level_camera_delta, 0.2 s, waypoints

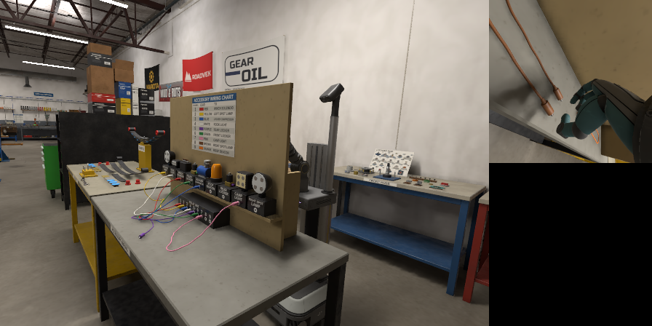R 44 451 1418, -17 91 37, -91 0 -42, 14, tips 14 21 90, 14 58 91, 5 37 63. Base. Camera 1383, 1 15 99, 100 -4 0

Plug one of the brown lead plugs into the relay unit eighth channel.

R500538497500500500501t500500500i499500500m500500500 B500499500
